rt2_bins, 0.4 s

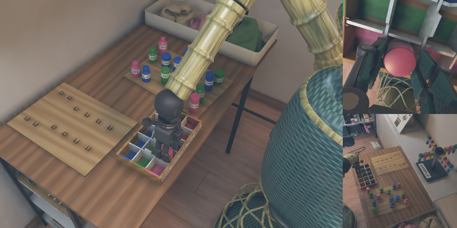R 446 285 874, 0 0 -100, 16 -99 0, 49. Camera 58 753 1726, 42 -53 -74, -76 -65 3

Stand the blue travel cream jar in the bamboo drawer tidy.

0 138 116 161 128 128 128 144
